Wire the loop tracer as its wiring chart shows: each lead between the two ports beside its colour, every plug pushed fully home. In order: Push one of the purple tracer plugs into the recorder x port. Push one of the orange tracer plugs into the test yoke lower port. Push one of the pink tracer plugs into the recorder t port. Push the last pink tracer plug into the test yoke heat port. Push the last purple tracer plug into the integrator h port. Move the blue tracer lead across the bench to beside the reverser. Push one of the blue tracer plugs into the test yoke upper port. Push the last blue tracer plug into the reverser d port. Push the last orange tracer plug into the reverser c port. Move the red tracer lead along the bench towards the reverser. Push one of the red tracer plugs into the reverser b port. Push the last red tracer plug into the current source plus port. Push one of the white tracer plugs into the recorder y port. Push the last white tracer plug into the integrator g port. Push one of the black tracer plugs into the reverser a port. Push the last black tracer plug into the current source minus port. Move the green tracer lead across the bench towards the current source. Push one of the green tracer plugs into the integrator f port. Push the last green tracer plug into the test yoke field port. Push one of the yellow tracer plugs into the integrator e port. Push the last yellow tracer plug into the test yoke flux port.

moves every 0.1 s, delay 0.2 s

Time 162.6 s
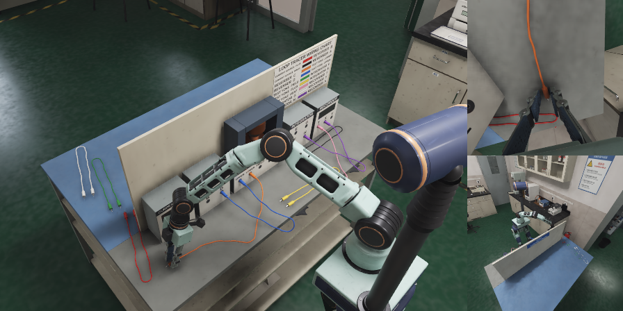C545 R447816434479596484561500421024e533699458

hold
R500503500500501500490
R500503500500501500490
R501503500500500499490
hold
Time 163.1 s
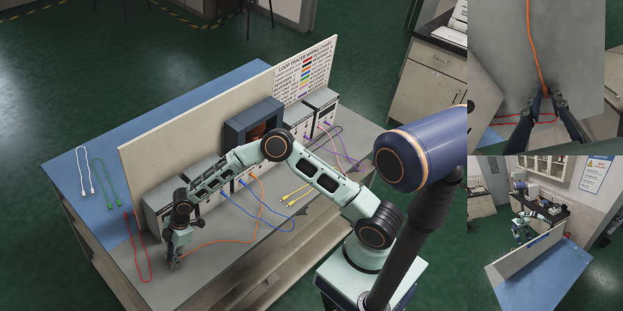C545 R447816434479596484561500421024e533699458

hold
R501503500500500500500
R501503499500500500480
hold
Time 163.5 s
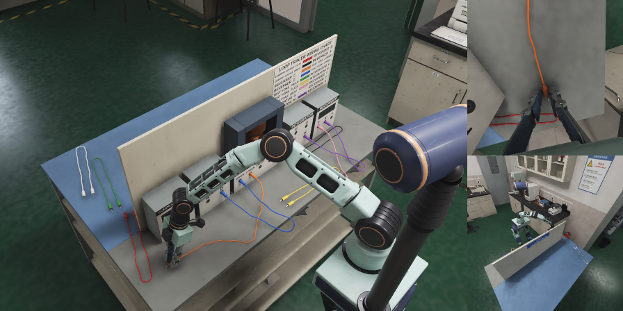C545 R447816434479597484561500421015e533699458

hold
hold
hold
hold
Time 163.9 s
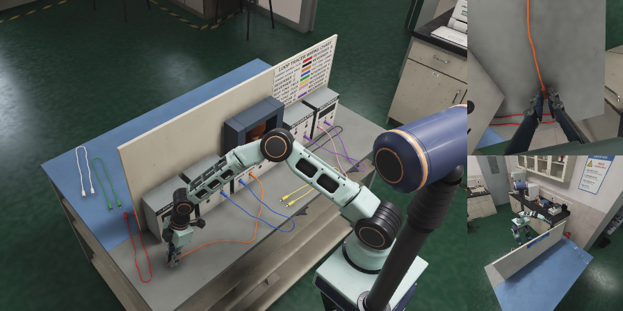C545 R447816434479597484561500421011e533699458

R500496499
R500485499
R505474504500503500500
R514470511500509500500
R521473519499516500500
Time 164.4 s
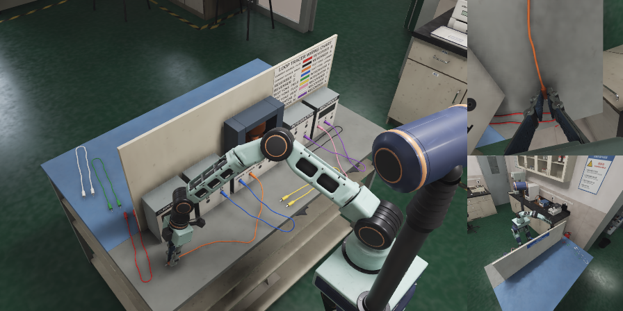C545 R447814434479597484561500421011e534697457

R527479524499521499500
R531485528499523499500
R532488528500523500500
R532488529500524500500
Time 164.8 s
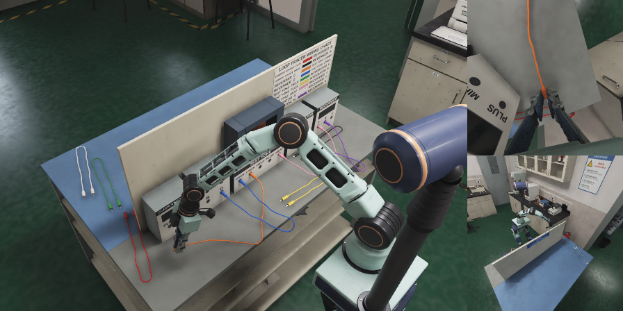C545 R456802441476596489542500409011e543683457

R531488529500523499500e522476493
R531489530500523499500
R531489530500524500500
R530489529500524500500
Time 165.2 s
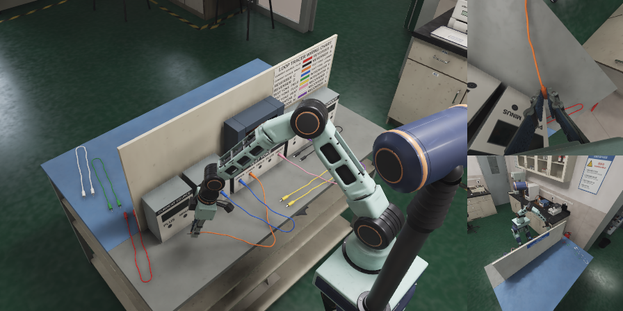C545 R468798452473596496512500401011e554671454

R530489529500523499500
R531489530500523499500
R530489531500524500500
R529489531501524500500
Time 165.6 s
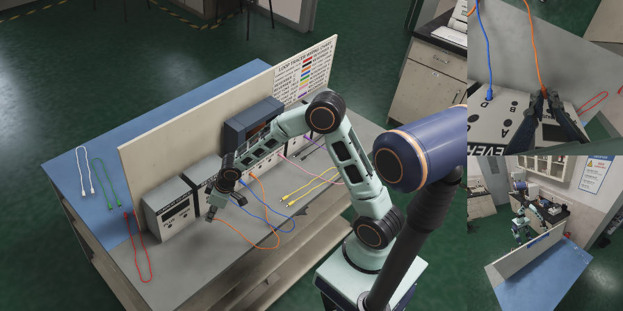C545 R483792466473596507473499404011e562662449

R527490530501523499500
R522492529500521499500
R516495530500518500500
R508499527501513500500
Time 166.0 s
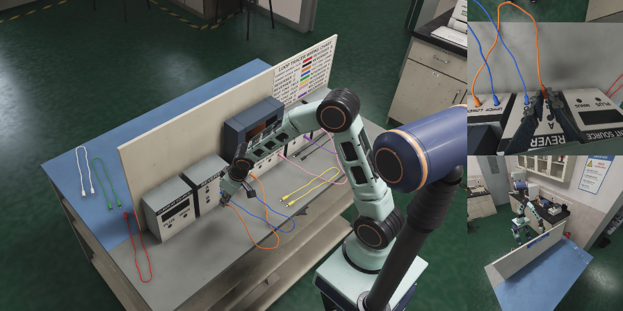C545 R496787480477596516441500420011e567657444

R498503522501507500500
R493504515
hold
R499500501500500500500
